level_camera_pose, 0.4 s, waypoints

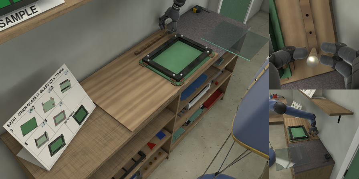R 216 1069 1592, -33 94 -7, -54 -13 83, 24, tips 0 -24 159, 15 22 161, -15 23 161. Base. Camera 1124, 0 73 69, 100 0 0
R554767648467594493446487583024t500500500i500500500m500500500 B500500500

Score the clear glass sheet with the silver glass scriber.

R555768649499599515446487583024t500501500i500499500m500499500
